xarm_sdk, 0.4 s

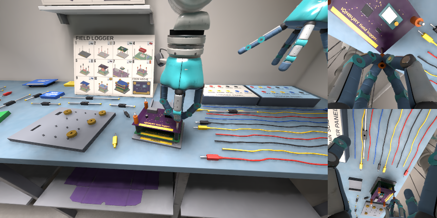R 469 -302 205, -1 13 -99, -81 58 9, 116, tips 0 -65 123, 95 0 110, 0 65 123, -96 0 108. L 372 -35 112, 0 0 -100, 97 -25 0, 6, tips 0 10 123, 10 0 123, 0 -10 123, -10 0 123. Base. Head 0 34. Camera 165 0 268, 82 0 -57, 0 -100 0
right.set_servo_cartesian([469.2, -302.0, 205.3, 174.9, 5.6, -126.3])
right.set_gripper_position(784)
right.move_thumb(0.0, -64.7, 123.3)
right.move_index(94.7, 0.0, 110.0)
right.move_middle(0.0, 65.0, 123.3)
right.move_ring(-96.4, 0.0, 108.4)
left.set_servo_cartesian([372.0, -34.7, 111.7, 179.9, 0.0, 75.6])
left.set_gripper_position(42)
left.move_thumb(0.0, 9.6, 122.8)
left.move_index(10.2, 0.0, 122.9)
left.move_middle(0.0, -10.0, 123.2)
left.move_ring(-9.5, 0.0, 122.7)
base.move(0.0, 0.0, 0.0)
head.move(0.1, 34.4)

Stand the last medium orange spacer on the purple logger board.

right.set_servo_cartesian([469.0, -301.9, 205.4, 174.9, 5.6, -126.3])
right.set_gripper_position(781)
right.move_thumb(0.0, -64.9, 123.2)
right.move_index(96.8, 0.0, 107.9)
right.move_middle(0.0, 65.4, 123.1)
right.move_ring(-96.5, 0.0, 108.6)
left.set_servo_cartesian([371.6, -34.7, 86.9, 180.0, 0.0, 75.6])
left.set_gripper_position(0)
left.move_thumb(0.0, 0.8, 117.5)
left.move_index(-3.0, 2.0, 115.7)
left.move_middle(1.0, 3.0, 116.2)
left.move_ring(2.5, 2.0, 115.7)
